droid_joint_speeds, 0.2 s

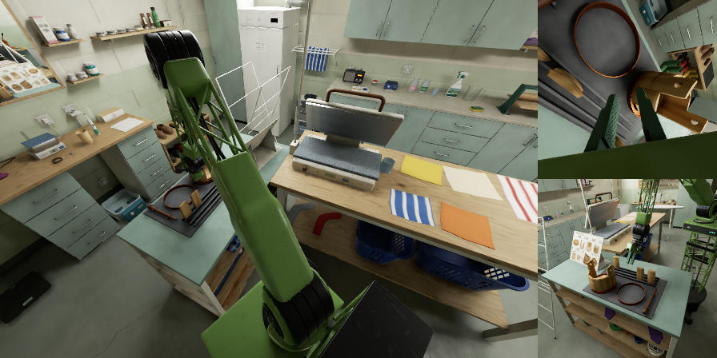R joints 6 50 116 -24 -19 -72, 900 -61 182, 54 7 -84, 84 -2 54, 29. Torso joints 887. Base. Camera 2 141 952, 54 -47 -70, -66 -75 0

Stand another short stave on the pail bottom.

[-0.13, -0.01, 0.02, 0.75, 0.36, -1.08, 0.69, 0.000, 0.000, 0.000, 0.00]
